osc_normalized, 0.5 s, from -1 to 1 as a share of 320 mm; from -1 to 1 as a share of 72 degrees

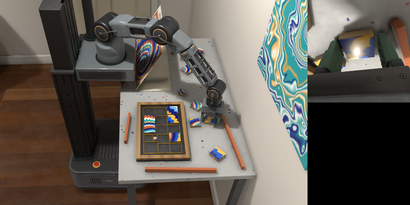R 550 -288 839, 0 0 -100, 98 -22 0, 64. Base. Camera 262 -1329 2007, 1 70 -71, 100 0 1

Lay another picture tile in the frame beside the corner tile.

[0.000, 0.000, 0.001, 0.000, 0.001, 0.002, 0.03, 0.000, 0.000, 0.000]
